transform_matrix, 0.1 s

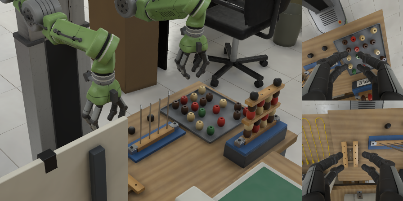R 486 -207 193, -1 0 -100, 0 100 0, 46, tips 18 -31 146, 18 31 147, -18 31 147, -18 -31 147. L 415 224 167, 0 0 -100, 36 93 0, 22, tips 18 19 147, 18 -19 147, -18 -19 147, -18 19 147. Base. Camera 1361 -853 1019, -60 57 -57, 67 74 3
right matrix: -1.000 -0.001 -0.006 0.486 -0.001 1.000 0.005 -0.207 0.006 0.005 -1.000 0.193; gripper: 0.046; thumb: 0.018 -0.031 0.146; index: 0.018 0.031 0.147; middle: -0.018 0.031 0.147; ring: -0.018 -0.031 0.147
left matrix: -0.931 0.365 -0.004 0.415 0.365 0.931 0.002 0.224 0.004 0.000 -1.000 0.167; gripper: 0.022; thumb: 0.018 0.019 0.147; index: 0.018 -0.019 0.147; middle: -0.018 -0.019 0.147; ring: -0.018 0.019 0.147
base: 0.000 0.000 0.000

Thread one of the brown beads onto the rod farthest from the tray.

right matrix: -1.000 -0.001 -0.008 0.486 -0.001 1.000 0.005 -0.207 0.008 0.005 -1.000 0.193
left matrix: -0.696 0.718 -0.004 0.410 0.718 0.696 0.003 0.213 0.005 -0.001 -1.000 0.159
